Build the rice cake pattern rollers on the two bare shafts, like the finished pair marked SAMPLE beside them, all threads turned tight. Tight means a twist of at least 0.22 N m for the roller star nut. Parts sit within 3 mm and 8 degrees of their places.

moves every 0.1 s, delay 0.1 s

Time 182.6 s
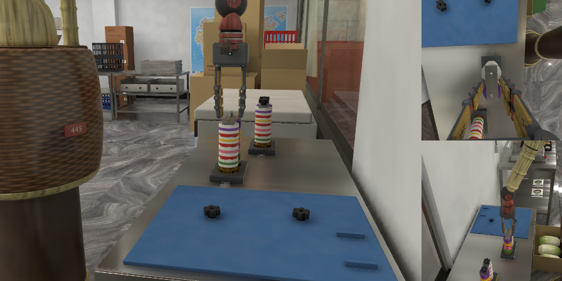C514 R510541506500600500402500518043e453383500

R514486464500489500500
R518499455500486500500
R520510452500484500500
R520514453499484500500
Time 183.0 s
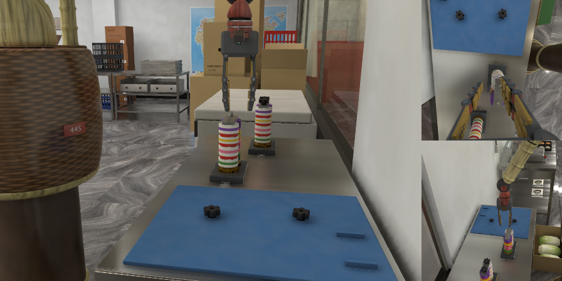C514 R516536492500600501400500503047e454381492

R518517456499484499500
R517518457499484499500
R517520457499484499500
R517521457499484499500
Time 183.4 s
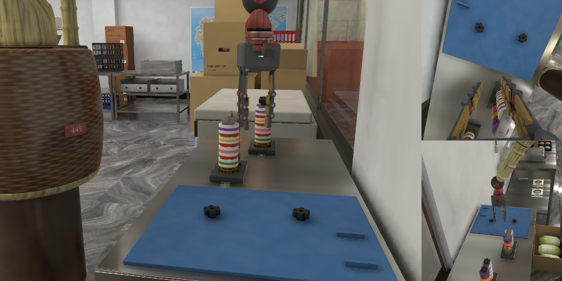C514 R525544472499600501402499479046e461390481

R517522456499485499500
R518521456499485499500
R518521457499484499500
R517522458499484499500
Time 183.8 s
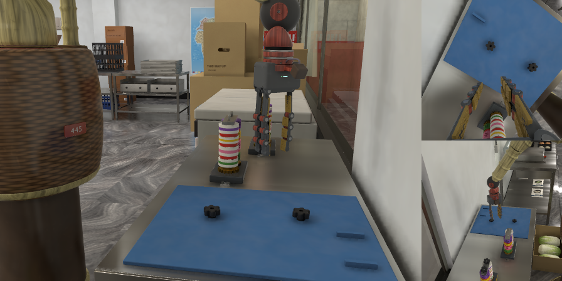C514 R533554453499600501410500457046e468402470

R516523460499485499500
R515524464500486499500
R511524473500491499500
R506523482
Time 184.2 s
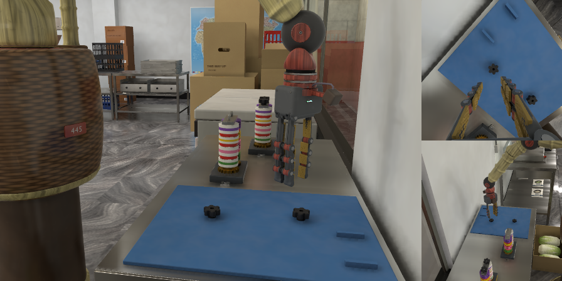C514 R541566434499600501423500436046e474420457

R502517492
R499510498499500499500
R499503500
hold
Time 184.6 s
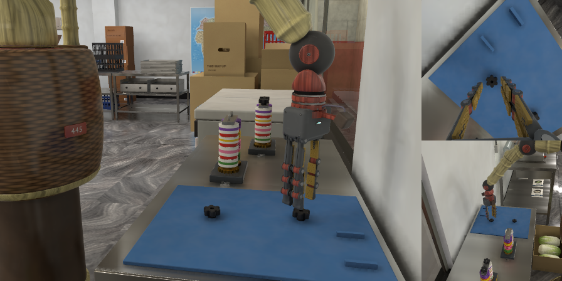C514 R543573431500600501424500435046e475424456

hold
hold
R499502499
R499506499
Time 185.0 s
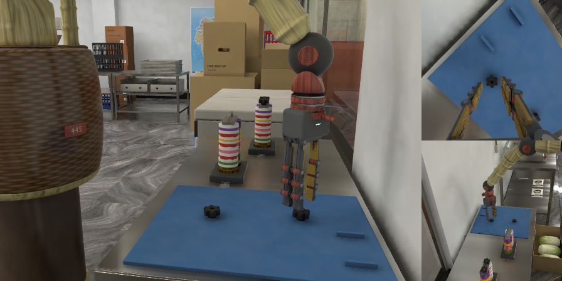C514 R543573431500600500424500435046e476425456

R498510500
R498512500
R498510500
R499504499
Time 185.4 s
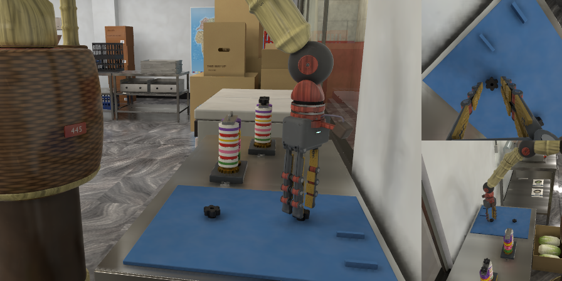C514 R543578431500600500424500435046e477429456

hold
R498499500
R498498500500500500460
R498498500500500500460
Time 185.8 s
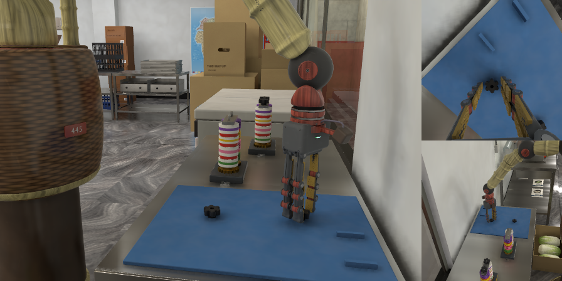C514 R543579430500600500424500435046e477430455

R499498500500500499460
hold
R498498500500500500460
R498498500500500500463
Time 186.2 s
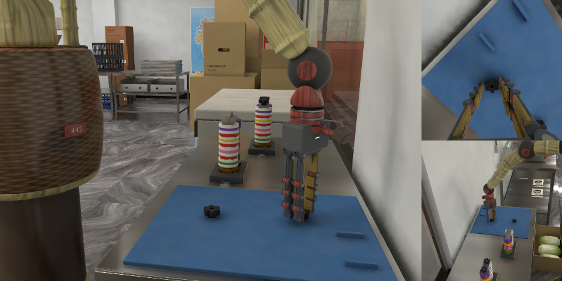C514 R543579430500600500424500435037e477430456

hold
hold
hold
hold
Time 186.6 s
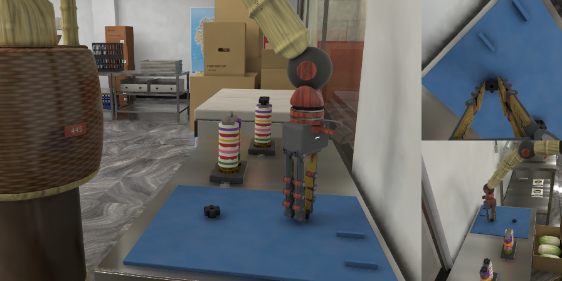C514 R543579430500600500424500435033e477430456

R498497499
R498491500
R497482502
R493470510500497500500
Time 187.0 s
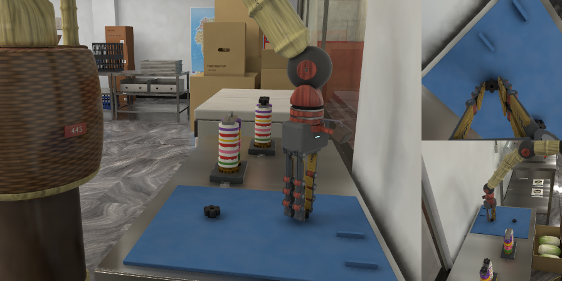C514 R543578430500600500424500435032e476429456

R488461519500494500500
R482461530500491500500
R478465538500489501500
R477468540500488501500
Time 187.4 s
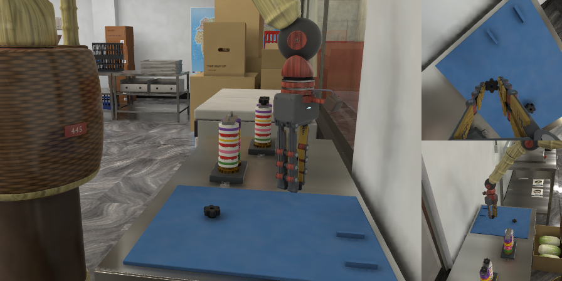C514 R538564438501600500430501429032e472414461

R477468540501488501500
R476468539501488501500
R476468539501488501500
R476468540501488501500
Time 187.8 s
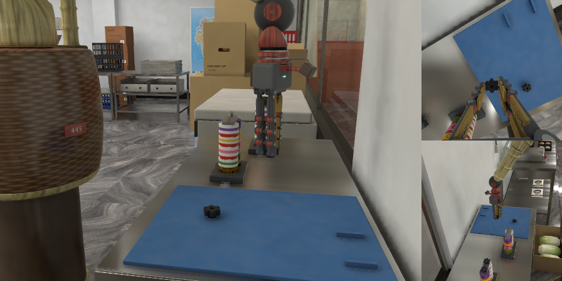C514 R529551456501600499443500418032e465397472

R476468540501488501500
R476470541500488501500
R475474543500488501500
R473481545501488501500
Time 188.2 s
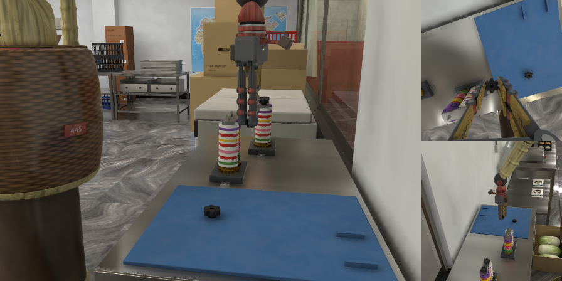C514 R519538474501600499459500409032e455384482

R473487546501488501500
R475494542501489501500
R479499536501491501500
R485501524501494500500
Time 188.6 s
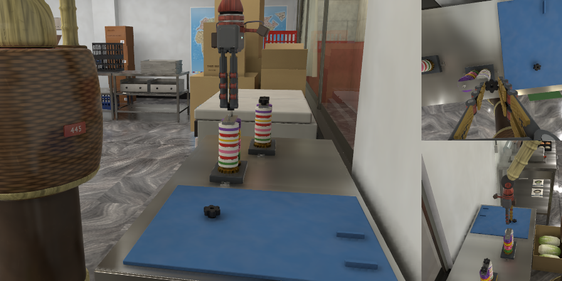C514 R509532493501600499476499403032e447376493

R491501514501496500500
hold
hold
hold
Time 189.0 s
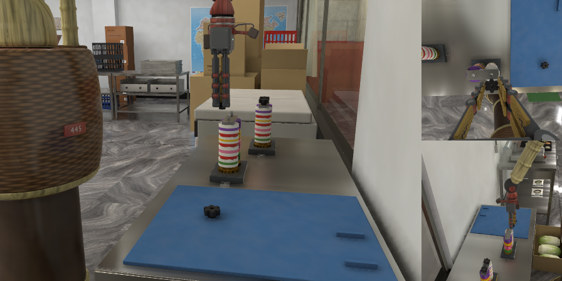C514 R505533500500600500482500402032e446376496

R498498500
hold
hold
hold
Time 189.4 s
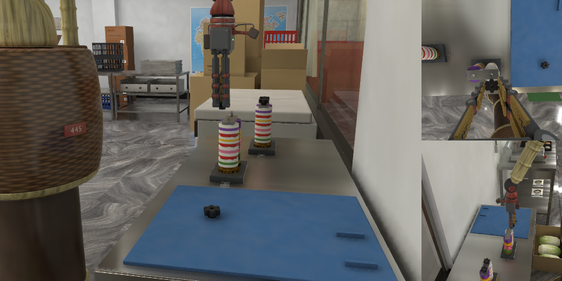C514 R505533500500600500482500402032e446376496

hold
hold
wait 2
R504500499
R509503498
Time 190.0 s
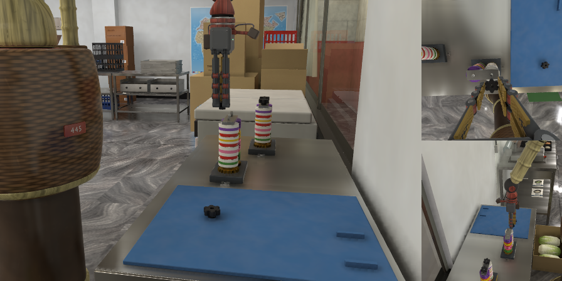C514 R505533500500600500482500402032e447376496

R510504498
R507504498
R503503498
R499503499
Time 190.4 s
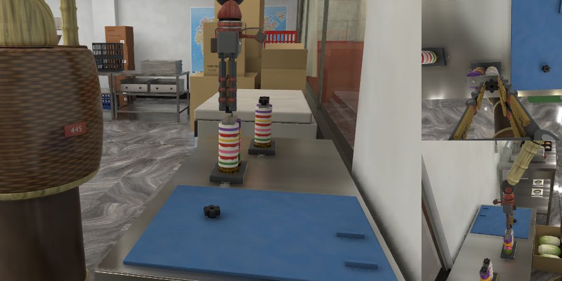C514 R509536499500600500482500402032e449379496

R497505500
R498506500
R499505500
R499504500
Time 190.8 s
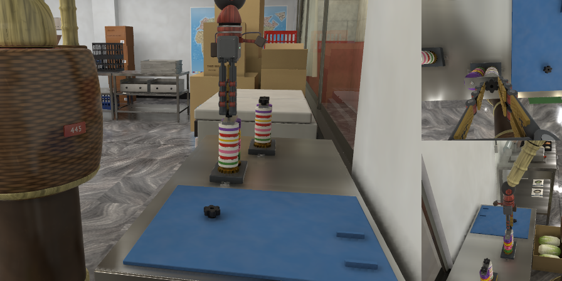C514 R509539499500600500482500402032e451380496

hold
R499500500
hold
hold
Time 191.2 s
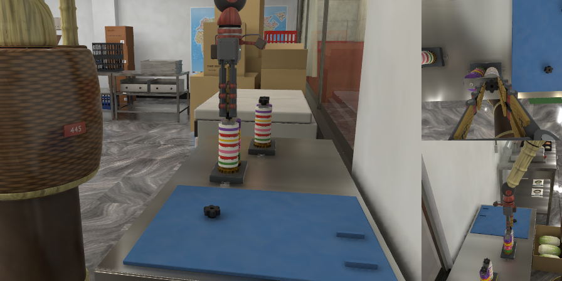C514 R509539499500600500482500402032e452381496

R499500500500522500500
R499500500500544500500
R499500499500553500500
R499500499500554500500
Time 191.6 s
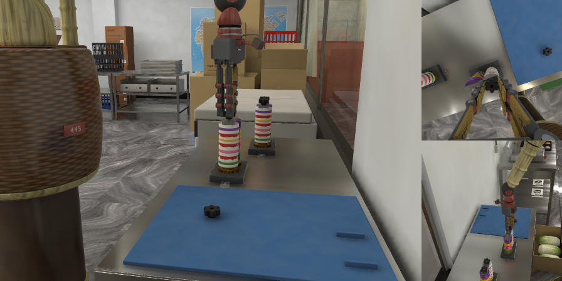C514 R509539499500600500444500417032e452381496

R499500499500554500500
R499500499500553500500
R499500499500553500500
R499500499500554500500
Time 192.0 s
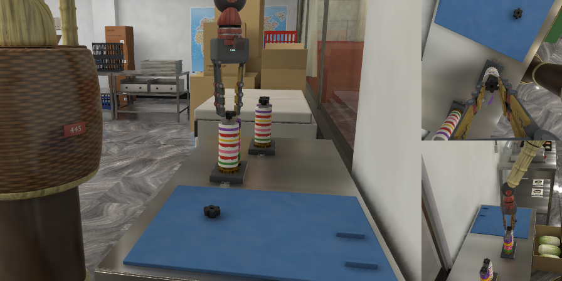C514 R509539499500600500402500482032e452381496

R499500499500554500500
R499500499500553500500
R499500499500553500500
R499500499500554500500
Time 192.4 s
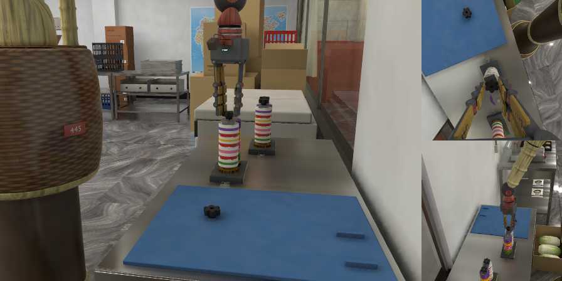C514 R509539499500600500425500566032e452381496

R499500499500554500500
R498500499500554500500
R498500499500554500500
R498500499500553500500
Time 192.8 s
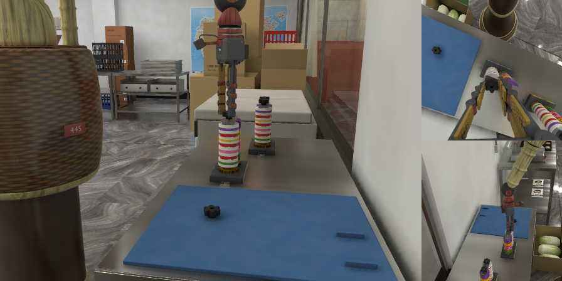C514 R509540500500600500485500599032e452381496

R498500499500553499500
R498500499500554499500
R498500499500554500500
R498500499500553500500
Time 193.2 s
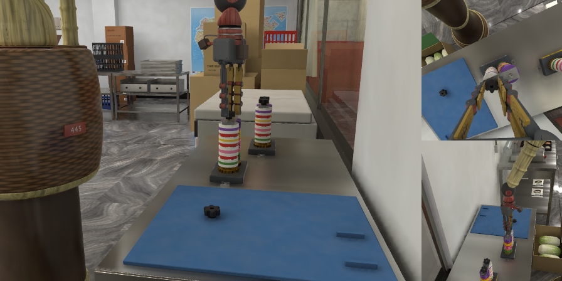C514 R509540500499600500568501573032e452381496

R498500500500553500500
R498500500500554500500
R498500500500554499500
R498500500500554500500
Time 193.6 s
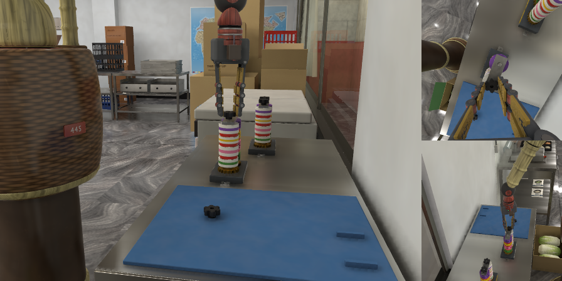C514 R509540500500600500599500512032e452381496

R499500500500554500500
R499500500500553499500
R499500500500553500500
R499500500500552500500
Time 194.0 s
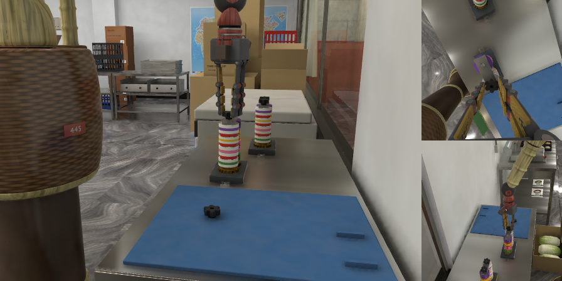C514 R509540500500600500578500438032e452381496

R499500500500543499500
R499500500500532499500
R499500500500518500500
hold
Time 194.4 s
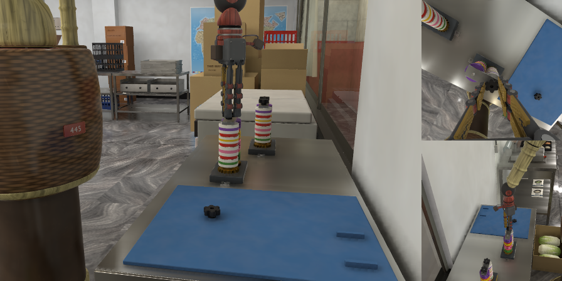C514 R509540500500600500532500405032e452381496

hold
R499498500
hold
hold
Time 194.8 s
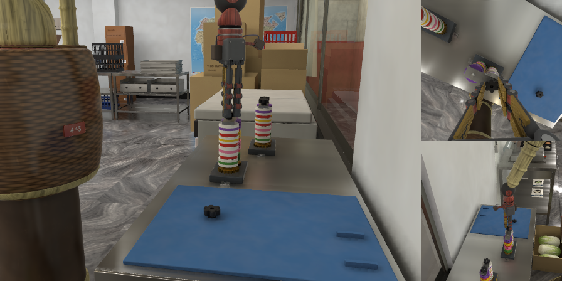C514 R509540500500600500530500405032e452382496

hold
R498498500
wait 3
R498498500500500500510
R498498500500500500509
hold
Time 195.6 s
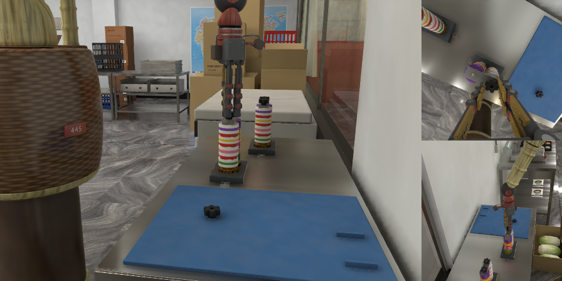C514 R509540500500600500530500405032e452381496

hold
hold
hold
hold
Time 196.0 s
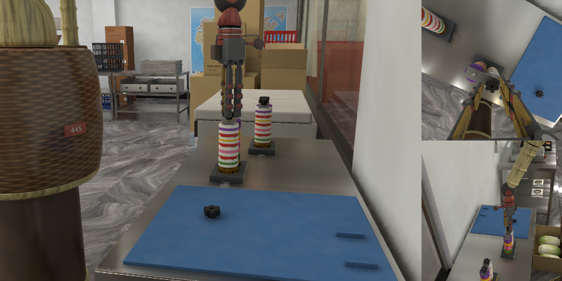C514 R509540500500600500530500405042e452381496

R499499499500487499500
R499500499500466499500
R498500499500453500500
R499499500500449500500
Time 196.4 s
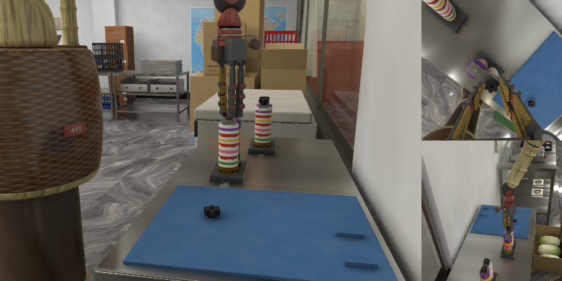C514 R509540499500600500560500420042e452381496

R499498500500449500500
R498498500500449500500
R498498499500449500500
R498498499500449500500
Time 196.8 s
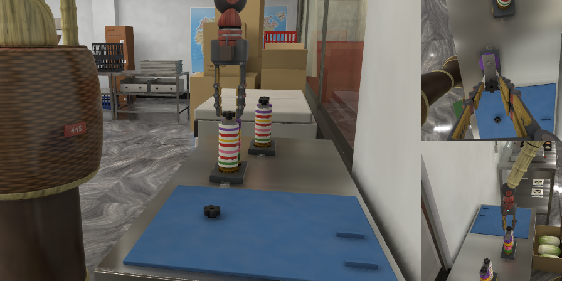C514 R509540500500600500600500494042e452382496

R499498499500449500500
R499498500500449500500
R498498500500449500500
R498498500500449500500
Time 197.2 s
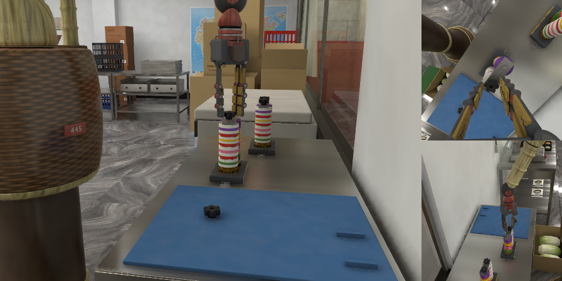C514 R509540499500600500576500565042e452382496

R498499500500449500500
R498499499500449500500
R499498499500449500500
R499498499500449500500
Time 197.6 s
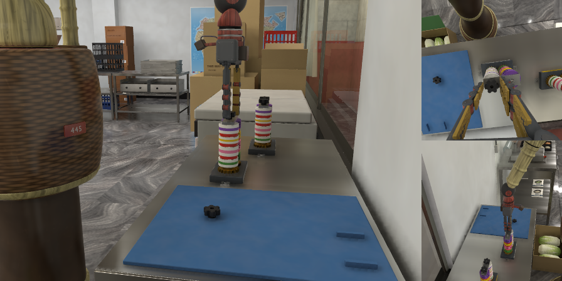C514 R509540499499600500518500598042e452382496

R498498500500449499500
R498498500500448499500
R498498500500448500500
R499498500500449500500
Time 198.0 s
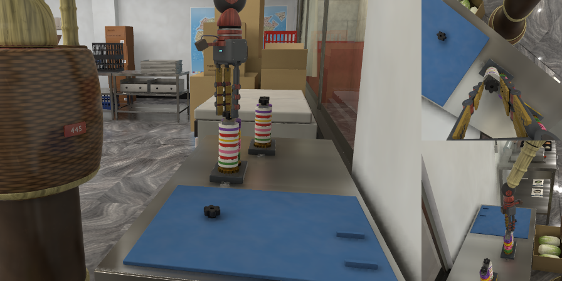C514 R509540499500600500444500583042e452381496

R499499500500449500500
R499499499500449499500
R498498499500449499500
R498498500500449500500
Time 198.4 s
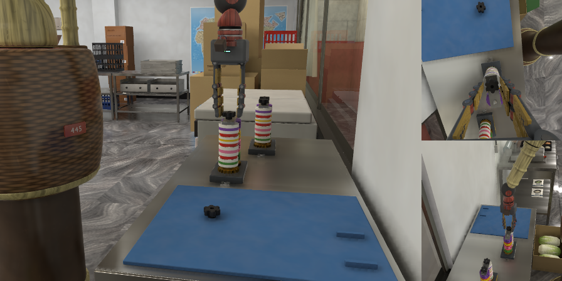C514 R509540499500600500402500520042e452382496

R498498500499449500500
R499498500500449499460
R499498500500455499500
R498498499500465500500
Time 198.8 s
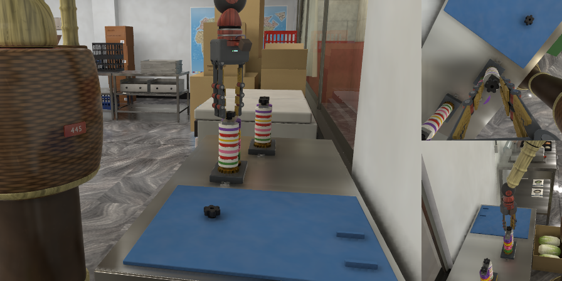C514 R509540500500600500419500441042e452381496

R498498499500478500500
R499498500500491500500
hold
hold
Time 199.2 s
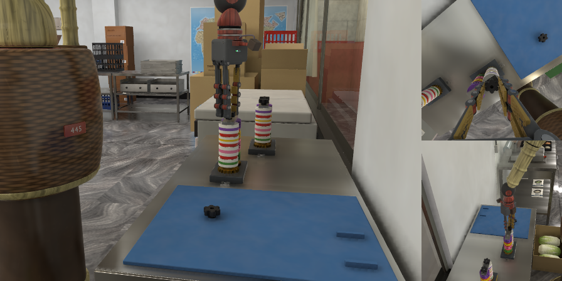C514 R509540499500600500433500426033e452381496

R498499500500522500500
R498499500500543500500
R498499500500551500500
R498499500500551500500
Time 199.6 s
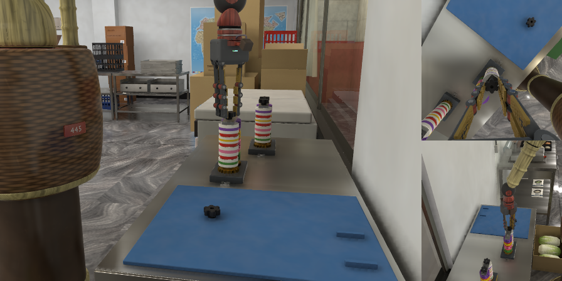C514 R509540499500600500405500468032e452381496

R499499500500551500500
R499499500500551500500
R499499500500551500500
R499499500500551500500
